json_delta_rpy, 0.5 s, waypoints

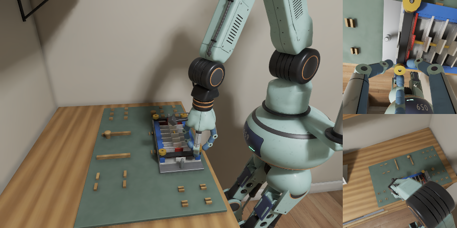R 344 127 924, 1 -3 -100, -37 -93 2, 34, tips 0 -25 147, 22 12 147, -21 13 147. Base. Camera 524 690 1353, -14 -87 -47, -99 15 2

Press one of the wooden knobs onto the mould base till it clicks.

{"arm": {"position": {"x": 15.4, "y": -44.2, "z": 23.7}, "rotation": {"roll": 0.1, "pitch": 0.2, "yaw": 0.9}, "grip": 0.25, "thumb": {"thumb_x": 0.0, "thumb_y": -1.0, "thumb_z": 0.0}, "index": {"index_x": -0.1, "index_y": 1.0, "index_z": 0.0}, "middle": {"middle_x": -0.9, "middle_y": -0.5, "middle_z": 0.2}}}
